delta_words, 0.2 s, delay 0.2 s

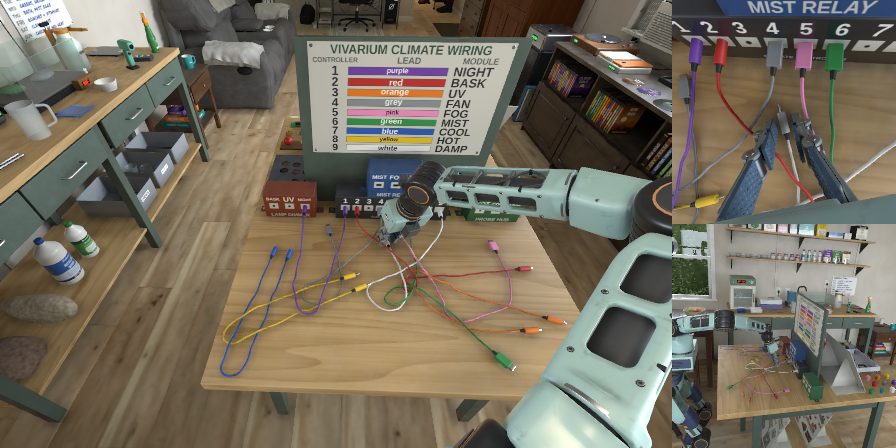R 143 641 602, -12 93 35, 95 1 30, 23. Base. Camera 669, 0 70 72, 100 0 0

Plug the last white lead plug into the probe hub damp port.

R down 5
